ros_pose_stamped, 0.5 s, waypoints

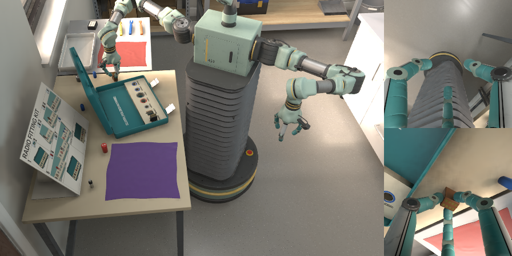R 191 -561 47, 0 0 -100, -53 -85 0, 23, tips 0 -18 147, 17 10 147, -17 10 147. L 354 385 174, 0 0 -100, 100 -10 0, 64, tips 0 40 147, 34 -20 147, -34 -20 147. Base. Camera 1424 418 1259, -63 -26 -73, -40 92 2
right_pose: {position: {x: 0.1914, y: -0.5607, z: 0.0472}, orientation: {x: -0.961, y: 0.278, z: -0.001, w: 0.000}}
right_gripper: {position: 0.0226}
right_thumb: {thumb_x: 0.0000, thumb_y: -0.0178, thumb_z: 0.1473}
right_index: {index_x: 0.0174, index_y: 0.0101, index_z: 0.1472}
right_middle: {middle_x: -0.0173, middle_y: 0.0100, middle_z: 0.1475}
left_pose: {position: {x: 0.3536, y: 0.3853, z: 0.1739}, orientation: {x: 0.741, y: 0.672, z: 0.000, w: 0.001}}
left_gripper: {position: 0.0638}
left_thumb: {thumb_x: 0.0000, thumb_y: 0.0399, thumb_z: 0.1466}
left_index: {index_x: 0.0345, index_y: -0.0201, index_z: 0.1469}
left_middle: {middle_x: -0.0344, middle_y: -0.0201, middle_z: 0.1469}
base: {forward: 0.0000, left: 0.0000, turn_left: 0.000}

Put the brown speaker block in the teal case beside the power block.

right_pose: {position: {x: 0.2260, y: -0.4932, z: 0.1130}, orientation: {x: -0.992, y: 0.125, z: -0.003, w: -0.022}}
right_gripper: {position: 0.0052}
right_thumb: {thumb_x: 0.0000, thumb_y: -0.0038, thumb_z: 0.1403}
right_index: {index_x: 0.0004, index_y: 0.0001, index_z: 0.1372}
right_middle: {middle_x: -0.0003, middle_y: 0.0000, middle_z: 0.1375}
left_pose: {position: {x: 0.3537, y: 0.3847, z: 0.1740}, orientation: {x: 0.741, y: 0.672, z: 0.000, w: 0.002}}
left_gripper: {position: 0.0644}
left_thumb: {thumb_x: 0.0000, thumb_y: 0.0398, thumb_z: 0.1466}
left_index: {index_x: 0.0345, index_y: -0.0200, index_z: 0.1469}
left_middle: {middle_x: -0.0345, middle_y: -0.0199, middle_z: 0.1469}
base: {forward: 0.0001, left: 0.0000, turn_left: 0.000}
